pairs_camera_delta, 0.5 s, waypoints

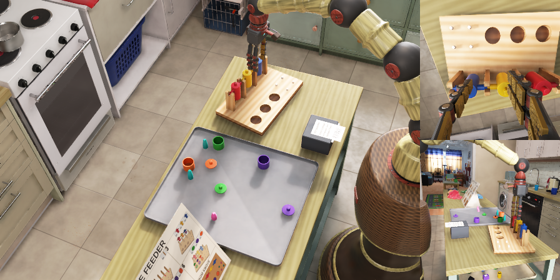R 195 -321 2048, 6 62 78, -57 66 -49, 63. Base. Camera 1580, -7 -63 -77

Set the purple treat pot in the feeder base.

position x=+0 y=+176 z=-109 rotation rx=-0.4 ry=-0.3 rz=-0.6 | base forward=+0 left=+0 turn_left=+0.0
